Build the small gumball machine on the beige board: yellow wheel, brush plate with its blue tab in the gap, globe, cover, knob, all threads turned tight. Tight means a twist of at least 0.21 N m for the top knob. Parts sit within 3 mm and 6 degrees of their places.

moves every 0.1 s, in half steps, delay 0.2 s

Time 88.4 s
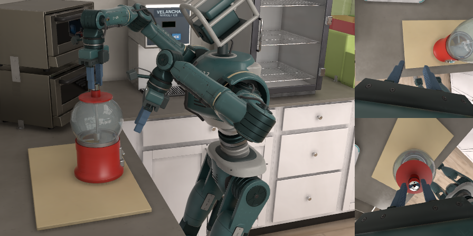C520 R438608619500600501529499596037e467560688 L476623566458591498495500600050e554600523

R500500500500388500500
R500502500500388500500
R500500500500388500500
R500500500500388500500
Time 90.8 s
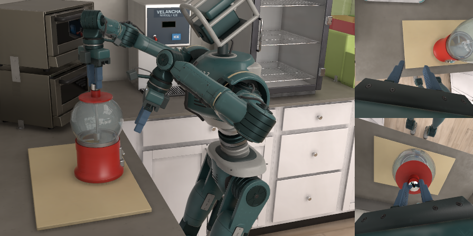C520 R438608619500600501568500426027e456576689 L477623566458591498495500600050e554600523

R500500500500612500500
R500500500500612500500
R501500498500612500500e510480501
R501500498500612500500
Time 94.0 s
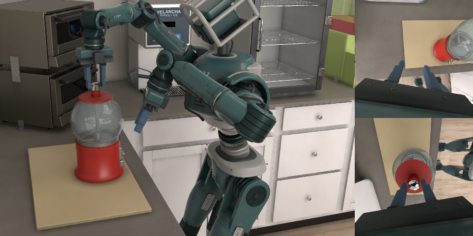C520 R438608619500600501581500559037e471557687 L477623566458591498495500600050e554600523

R500500500500390500500
R500500500500390500500
R499500502500390500500
R499500502499390502500
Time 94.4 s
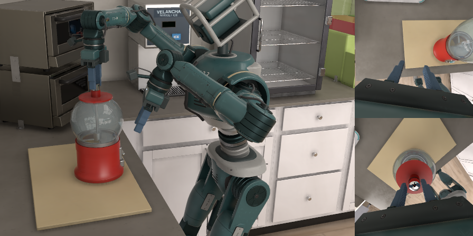C520 R438609619500600501510499599037e466561689 L477623566458591498495500600050e554600523

R500502500500390500500e489514503
R500500500500390500500
R500500500500390500500
R500500500500390500500
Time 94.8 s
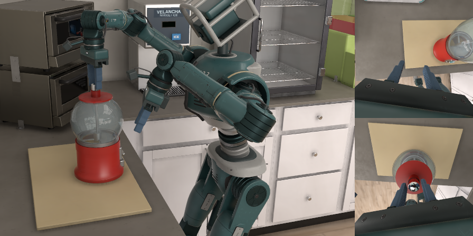C520 R438609619500600501433499574037e462565690 L476623566458591498495500600050e554600523

R500500500500392500500
R500500500500392500500
R500500500500390500500
R500502500500390500500e494510500
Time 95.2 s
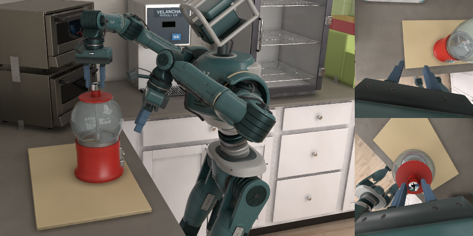C520 R438608619500600501400500501037e460569690 L476623566458591498495500600050e554600523

R500502500500390500500
R500500500500390500500
R500500500500390500500
R500500500500390500500
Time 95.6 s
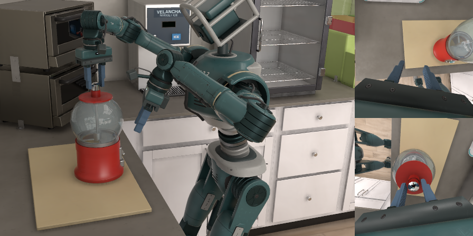C520 R438608619500600501440501420037e457573689 L477623566458591498495500600050e554600523

R500500500500390500500
R500500500500390500500e502500501
R500500500500390500500
R500500500500394500500e500500500
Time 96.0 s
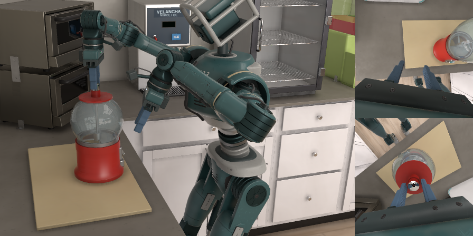C520 R438608619500600501508501400037e456575689 L476623566458591498495500600050e554600523

R500502500500412500500
R500500500500438500463
R500500500500468500500
hold
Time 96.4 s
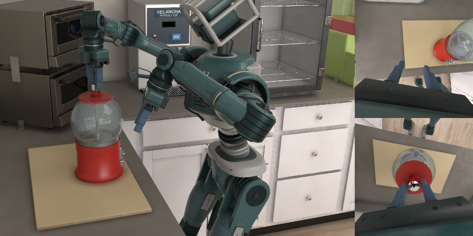C520 R438609619500600501572500430036e456575689 L476623566458591498495500600050e554600523

R500500500500498500500
R500500500500504500500
R500500500500524500500
R500500500500548500500
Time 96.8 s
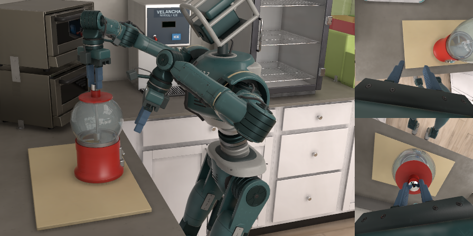C520 R438609619500600501578500437027e456576689 L477623566458591498495500600050e554600523

R500500500500576500500
R500500500500598500500
R500500500500606500500
R500500500500608500500e510482501
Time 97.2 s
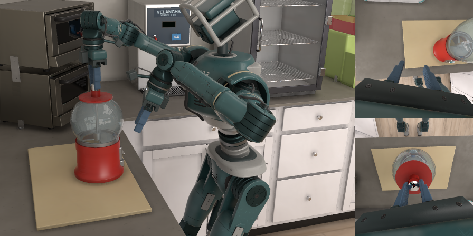C520 R438609619500600501543500410027e456575689 L476623566458591498495500600050e554600523

R501500498500610500500
R501500498500610500500
R501500498500608500500
R501500498500608500500
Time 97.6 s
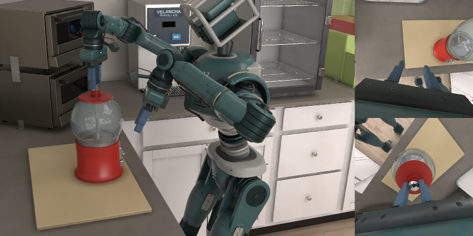C520 R438609620500600500463500407027e458572690 L477623566458591498495500600050e554600523

R501500496500610500500e513480498
R501500496500610500500
R499500496500610500500
R499498496500610500500
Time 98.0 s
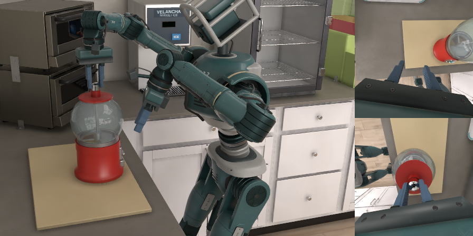C520 R438609620500600500407500464027e460568690 L476623566458591498495500600050e554600523

R499498496498608499500e516480497
R499498496498608499500
R499498496500610500500
R497498495500606500500
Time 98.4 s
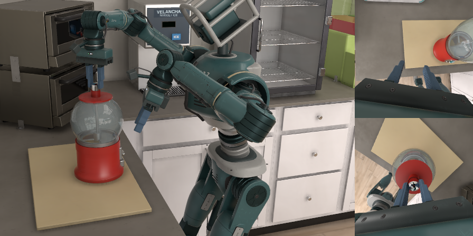C520 R439609620500600501410499544027e463565690 L477623566458591498495500600050e554600523

R497498495499586502500
R497498497499566502500
R497498497499554502500e513486498
R497498497499546502500
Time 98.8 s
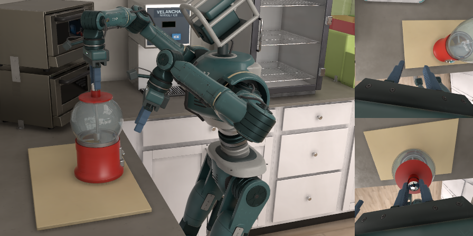C520 R439609620500600501461499592027e465562689 L477623566458591498495500600050e554600523

R499498497499536502500
R499498497500526500500
R501498498500516500500
hold
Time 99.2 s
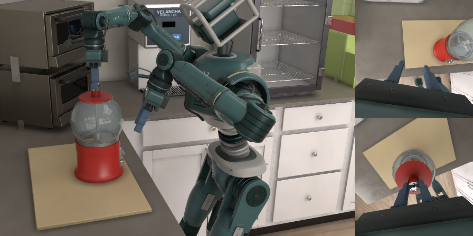C520 R438609620499600501491499600027e467559688 L476623566458591498495500600050e554600523

hold
R501498498498508499500
R501498498498518499500
R501498498500534500500
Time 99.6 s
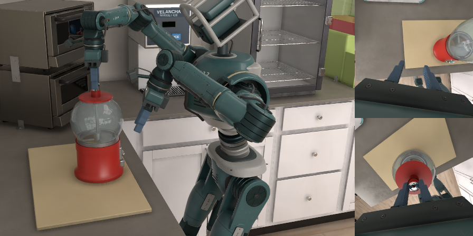C520 R438609620499600501496499600027e468559688 L476623566458591498495500600050e554600523

R501500496500548500500
R501500496500560500500
R503500497500566500500
R501500496500568500500e517486493
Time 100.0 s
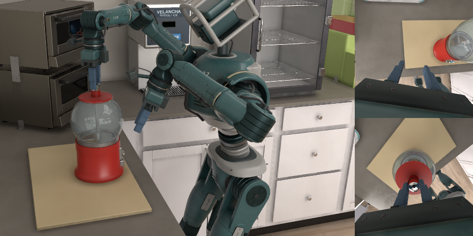C520 R438609620500600501524499597027e469558688 L476623566458591498495500600050e554600523

R501500496498566499500
R501498496498562499500
R499500497500556500500
R498500499500542500500e498504499
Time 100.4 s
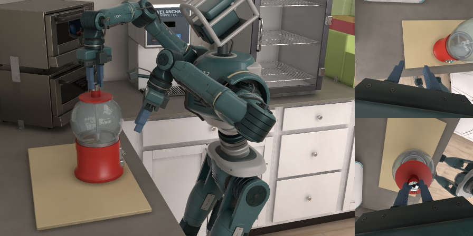C520 R438609620500600501567500574028e472556687 L477623566458591498495500600050e554600523

R498500499500526500500
R498500499500514500500
hold
hold
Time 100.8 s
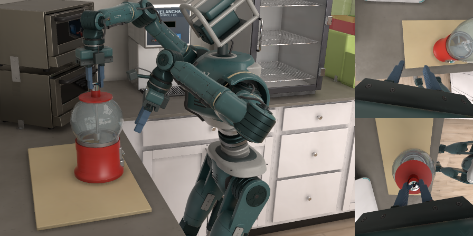C520 R438609619500600501584499555027e472556686 L477623566458591498495500600050e554600523

R499500497500500500517
hold
hold
R500500500
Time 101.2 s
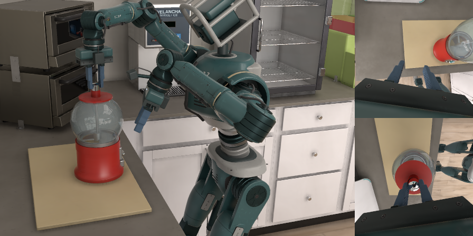C520 R438609619500600501584500554031e472556686 L477623566458591498495500600050e554600523

R501498503
R501486503
R501472504499498502506
R499462521502484507500
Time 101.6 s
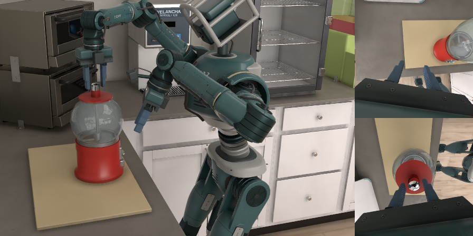C520 R438608619500600501584499554044e472556686 L476623566458591498495500600050e554600523

R498460544503468511500
R498474565506454515500
R497492579506444519500
R496500581508440521500
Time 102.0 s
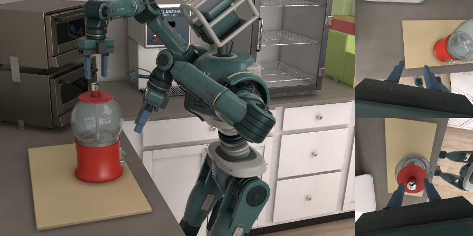C520 R438601626494600502574503567050e474553691 L477623566458591498495500600050e554600523

R496500581508440521500
R496500581508440521500
R496500581508440520500e501514606
R499500580508440520500e493530609
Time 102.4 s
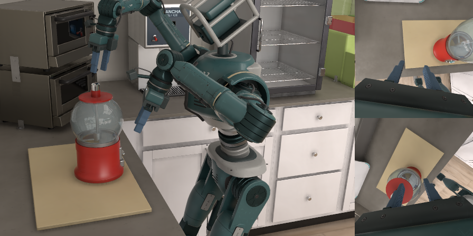C520 R437600644477597501536508593050e476548711 L476623566458591498495500600050e554600523

R498500577508442520500
R498502571506448519500
R499502559507456517500
R499500542505468510500
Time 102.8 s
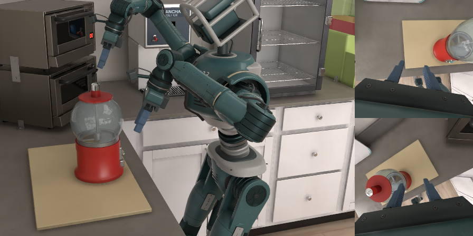C520 R437600661464593493491505599050e476554735 L476623566458591498495500600050e554600523

R498500525503480505500
R499500510501490503500
hold
hold
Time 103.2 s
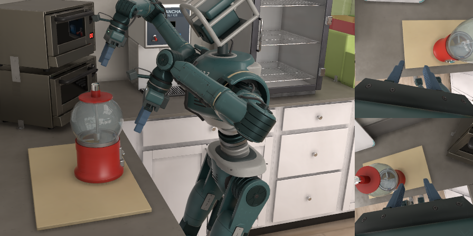C520 R436601669460591486469501595050e478561748 L476623566458591498495500600050e554600523

R500500500
hold
hold
hold
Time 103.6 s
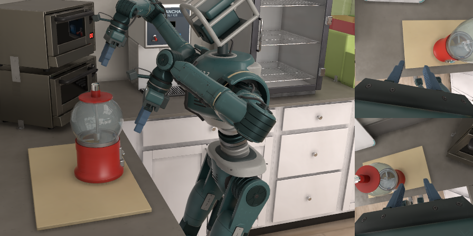C520 R436600669460591486469500595050e478561749 L476623566458591498495500600050e554600523

hold
hold
hold
hold
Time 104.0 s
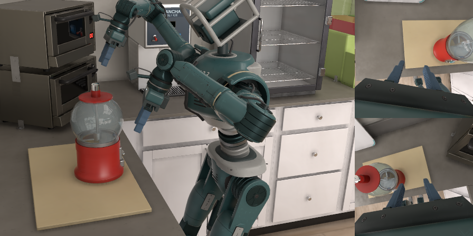C520 R436600669460591486469500595050e478561749 L476623566458591498495500600050e554600523

done
